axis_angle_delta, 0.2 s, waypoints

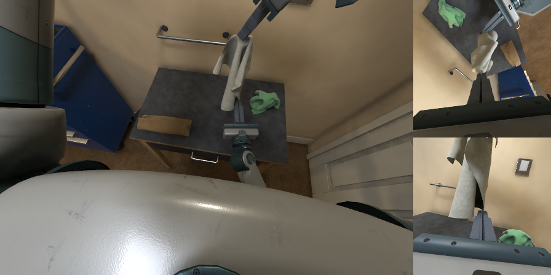R 537 -59 944, 99 15 4, 15 -99 0, 2. L 533 -26 1227, 34 36 -87, -88 46 -16, 2. Base. Camera 113 8 1471, 41 6 -91, 15 -99 0

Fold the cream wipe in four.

right position: 0.1 0.2 0.2; rotation: -0.69 -0.69 -0.21 0.1; gripper: 0.4
left position: 0.0 0.0 -0.1; gripper: 0.0
base: 0.0 0.0 0.0
